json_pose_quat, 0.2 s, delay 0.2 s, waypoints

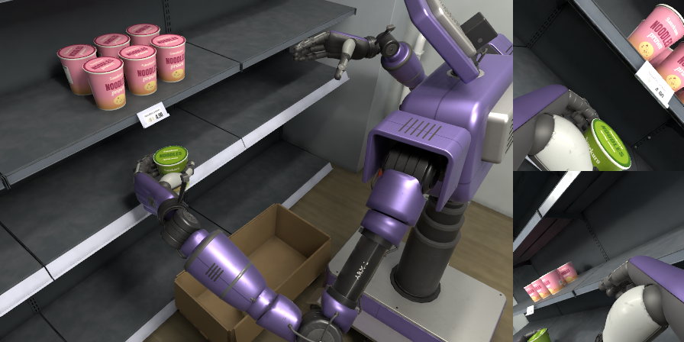R 660 -102 1032, 3 95 -30, 96 5 26, 168, tips 26 -18 216, 37 182 218, 7 183 219, -22 184 213, -49 181 180. L 780 588 861, 43 -89 -14, -90 -44 5, 102, tips 27 -18 218, 37 -149 220, 7 -145 219, -22 -142 213, -48 -157 191. Camera -129 1288 1735, 48 -61 -63, -78 -63 3
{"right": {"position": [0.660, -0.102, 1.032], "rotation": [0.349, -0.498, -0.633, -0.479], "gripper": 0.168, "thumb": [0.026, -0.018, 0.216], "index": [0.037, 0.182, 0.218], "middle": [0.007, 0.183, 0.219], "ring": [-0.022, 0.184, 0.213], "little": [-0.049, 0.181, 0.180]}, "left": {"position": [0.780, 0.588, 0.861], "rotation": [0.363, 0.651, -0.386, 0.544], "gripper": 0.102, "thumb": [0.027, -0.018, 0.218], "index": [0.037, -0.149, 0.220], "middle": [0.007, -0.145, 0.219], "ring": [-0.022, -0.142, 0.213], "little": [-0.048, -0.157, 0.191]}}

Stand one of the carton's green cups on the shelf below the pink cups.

{"right": {"position": [0.660, -0.102, 1.031], "rotation": [0.351, -0.496, -0.634, -0.479]}, "left": {"position": [0.882, 0.625, 0.844], "rotation": [0.350, 0.657, -0.367, 0.558], "gripper": 0.088, "thumb": [0.028, -0.027, 0.218], "index": [0.037, -0.144, 0.220], "middle": [0.007, -0.143, 0.219], "ring": [-0.022, -0.143, 0.213], "little": [-0.048, -0.157, 0.190]}}
